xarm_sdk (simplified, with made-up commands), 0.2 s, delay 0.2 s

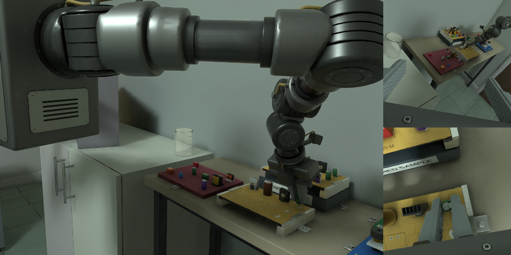R 496 -488 57, 44 -10 -89, -23 -97 0, 13. L 386 311 333, 42 -86 -28, -86 -47 17, 110. Base. Camera -278 -702 387, 79 57 -21, 59 -81 3
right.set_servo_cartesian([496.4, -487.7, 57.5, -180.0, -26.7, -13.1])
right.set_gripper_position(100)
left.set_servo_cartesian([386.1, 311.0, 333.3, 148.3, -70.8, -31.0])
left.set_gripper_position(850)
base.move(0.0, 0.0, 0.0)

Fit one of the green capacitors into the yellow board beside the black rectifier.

right.set_servo_cartesian([497.0, -487.6, 55.2, -180.0, -26.7, -13.1])
right.set_gripper_position(74)
left.set_servo_cartesian([386.5, 311.1, 333.1, 148.2, -70.8, -31.0])
base.move(0.3, 0.0, 0.0)
